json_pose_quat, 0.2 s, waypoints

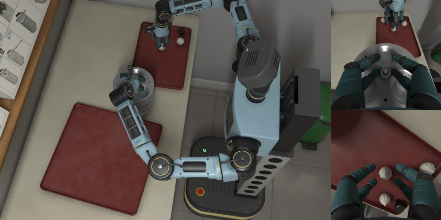R 456 -430 807, 8 4 -100, 50 -86 0, 39, tips 19 -28 131, 19 28 131, -19 27 131, -19 -27 131. L 518 -128 940, -5 -74 -67, -100 7 0, 22, tips 19 20 131, 19 -18 132, -19 -20 131, -19 19 131. Base. Camera 305 699 2390, 4 -44 -90, -99 -14 3
{"right": {"position": [0.456, -0.430, 0.807], "rotation": [0.011, -0.964, -0.261, -0.042], "gripper": 0.039, "thumb": [0.019, -0.028, 0.131], "index": [0.019, 0.028, 0.131], "middle": [-0.019, 0.027, 0.131], "ring": [-0.019, -0.027, 0.131]}, "left": {"position": [0.518, -0.128, 0.940], "rotation": [0.296, 0.624, -0.668, 0.275], "gripper": 0.022, "thumb": [0.019, 0.020, 0.131], "index": [0.019, -0.018, 0.132], "middle": [-0.019, -0.020, 0.131], "ring": [-0.019, 0.019, 0.131]}, "base": [0.000, 0.000, 0.000]}

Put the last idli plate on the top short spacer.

{"right": {"position": [0.456, -0.430, 0.801], "middle": [-0.019, 0.028, 0.131], "ring": [-0.019, -0.028, 0.131]}, "left": {"position": [0.517, -0.124, 0.944], "rotation": [0.296, 0.625, -0.668, 0.275], "gripper": 0.028, "thumb": [0.019, 0.022, 0.131], "index": [0.019, -0.022, 0.132], "middle": [-0.019, -0.025, 0.131], "ring": [-0.019, 0.026, 0.131]}, "base": [0.001, 0.000, -0.001]}
